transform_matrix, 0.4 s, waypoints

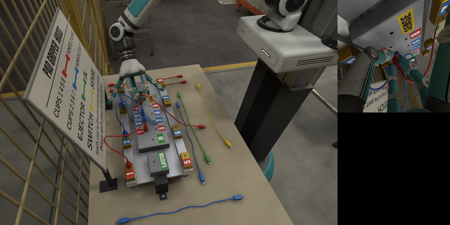R 649 115 129, -11 65 -76, -13 74 66, 15, tips 0 -14 146, 111 -36 131, 11 12 147, -11 12 147, -112 -36 130. Base. Camera 674 709 668, -16 -67 -73, -97 23 1
matrix: -0.985 -0.133 -0.105 0.649 -0.170 0.744 0.647 0.115 -0.008 0.655 -0.755 0.129; gripper: 0.015; thumb: 0.000 -0.014 0.146; index: 0.111 -0.036 0.131; middle: 0.011 0.012 0.147; ring: -0.011 0.012 0.147; little: -0.112 -0.036 0.130
base: 0.000 0.000 0.000

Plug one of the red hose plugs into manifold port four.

matrix: -0.986 -0.132 -0.105 0.648 -0.169 0.744 0.646 0.115 -0.007 0.654 -0.756 0.125; gripper: 0.020; index: 0.113 -0.037 0.129; middle: -0.019 0.008 0.132; ring: 0.020 0.007 0.131; little: -0.114 -0.037 0.128
